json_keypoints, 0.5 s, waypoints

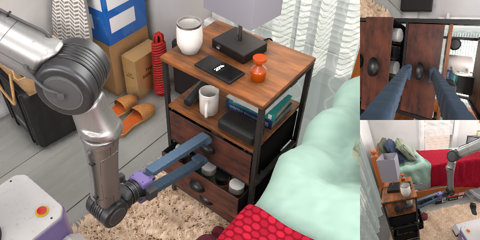R 675 -422 69, 97 0 -25, 25 0 97, 58. Camera -78 -1045 1102, 54 51 -67, 66 -75 -4
{"arm": {"points": [558.5, -421.8, 99.5, 664.8, -421.7, 31.4, 684.5, -422.0, 106.8]}}

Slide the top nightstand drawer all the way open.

{"arm": {"points": [560.6, -421.5, 99.8, 673.9, -421.9, 59.2, 679.2, -421.8, 79.0]}}
